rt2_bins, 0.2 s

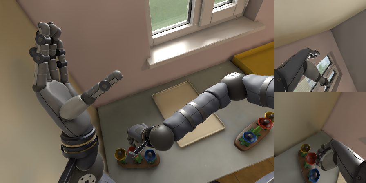R 433 160 182, -3 22 -97, 99 13 0, 11, tips 15 31 124, 24 57 125, 6 58 125, -10 42 56, -22 42 51. L 401 171 682, 5 -80 60, -71 -45 -55, 96, tips 15 12 123, 21 -106 124, 4 -106 125, -13 -107 122, -28 -104 102. Camera 193 171 811, 59 -20 -78, -50 -85 -17

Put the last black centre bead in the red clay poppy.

0 128 133 127 128 126 128 255 128 128 128 128 128 128 128 128 128 128 128 128 128 128 128 128 128 128 128 128 128 0 128 128 128 128 128 128 128 128 128 128 128 128 128 128 128
